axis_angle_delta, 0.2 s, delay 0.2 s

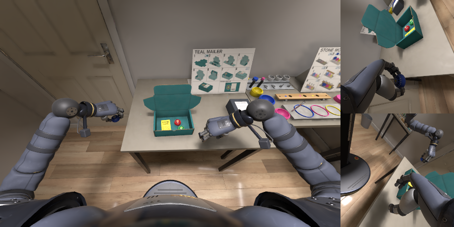R 352 -188 120, 11 1 -99, -11 99 0, 54, tips 15 12 124, 24 81 125, 6 81 126, -10 40 66, -22 39 60. L 470 292 112, 27 16 -95, -51 86 0, 35, tips 16 -21 124, 24 -73 125, 6 -70 125, -10 -43 56, -22 -42 51. Base. Head 0 53. Camera 126 0 604, 60 0 -80, 0 -100 0

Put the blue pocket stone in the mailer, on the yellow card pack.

right position: -0.1 0.0 0.0; rotation: -0.38 -0.92 -0.03 0.1; gripper: 5.4; thumb: 0.0 0.0 0.0; index: 0.0 0.0 0.0; middle: 0.0 0.1 0.0; ring: 0.0 0.0 -0.1; little: 0.0 0.0 0.0
left position: 0.1 -5.5 0.0; rotation: 0.00 0.00 -1.00 5.6; gripper: 2.0; thumb: 0.1 -1.5 -0.3; index: -0.1 0.6 -0.1; middle: 0.0 0.8 -0.2; ring: 0.0 0.0 0.0; little: 0.1 0.1 0.1
base: 0.0 0.0 0.0
head: 0.1 0.0
